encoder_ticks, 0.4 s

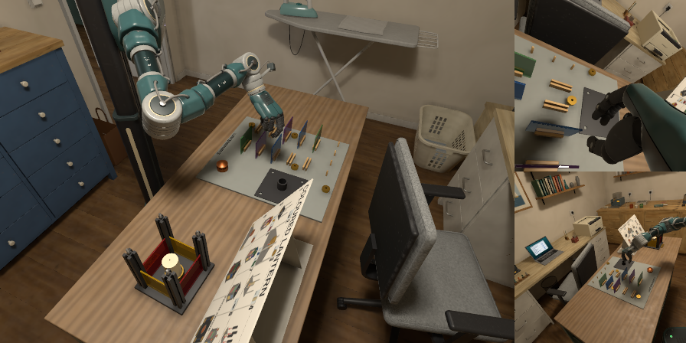R joints 22 63 -35 123 27 -98 91, 452 -328 153, 0 -1 -100, 63 -78 0, 24, tips 15 27 124, 24 67 125, 6 66 125, -10 40 66, -22 39 59. Torso joints 822. Base. Camera 289 -1145 769, 10 71 -70, 99 -13 2
2298,2770,1655,3453,2351,929,3087,24,15,27,124,24,67,125,6,66,125,-10,40,66,-22,39,59,822,0,0,2048

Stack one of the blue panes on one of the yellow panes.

2319,2716,1596,3385,2311,1092,2917,24,15,28,124,24,67,125,5,66,125,-10,40,66,-21,39,59,822,0,0,2048
